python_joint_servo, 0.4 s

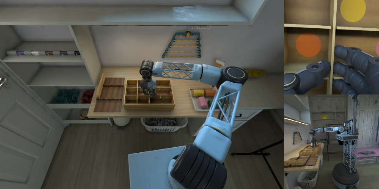R joints 48 88 86 117 85 -89 -13, 650 46 75, 6 -10 -99, -14 -99 9, 0, tips 0 -12 176, 30 10 178, 0 10 178, -30 10 179. Torso joints 582. Base. Camera 15 192 877, 62 -9 -78, -14 -99 0
arm.servo_j([0.833, 1.534, 1.499, 2.038, 1.477, -1.562, -0.220])
arm.gripper.move(0.000)
arm.move_thumb(0.000, -0.012, 0.176)
arm.move_index(0.030, 0.010, 0.178)
arm.move_middle(0.000, 0.010, 0.178)
arm.move_ring(-0.030, 0.010, 0.179)
torso.move(0.582)
base.move(0.000, 0.000, 0.000)

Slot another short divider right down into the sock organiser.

arm.servo_j([0.832, 1.533, 1.501, 2.034, 1.483, -1.564, -0.225])
arm.gripper.move(0.002)
arm.move_thumb(0.000, -0.014, 0.175)
arm.move_index(0.030, 0.012, 0.178)
arm.move_middle(0.000, 0.012, 0.178)
arm.move_ring(-0.030, 0.012, 0.179)
